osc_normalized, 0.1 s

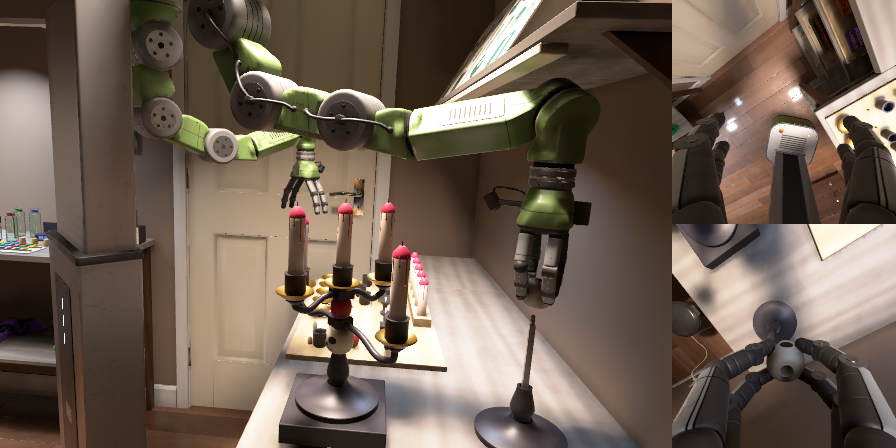R 309 -714 1020, 0 1 -100, 96 29 0, 21, tips 19 -17 146, 18 20 146, -18 21 146, -18 -17 146. L 547 179 1011, 0 0 -100, 17 -99 0, 126, tips 18 74 147, 18 -74 147, -18 -74 147, -18 74 147. Base. Camera -344 -1014 1217, 64 75 -17, 76 -65 4

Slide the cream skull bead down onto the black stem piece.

[-0.058, -0.006, 0.002, -0.004, -0.002, -0.006, 0.90, 0.000, 0.000, 0.000, 0.006, 0.003, 0.002, 0.006, 0.000, 0.007, 0.006, 0.006, -0.005, -0.002, 0.002, 0.001, 0.000, 0.000, 0.000, -1.00, 0.000, 0.000, 0.000, 0.000, 0.000, 0.000, 0.000, 0.000, 0.000, 0.000, 0.000, 0.000, 0.000, 0.000, 0.000]
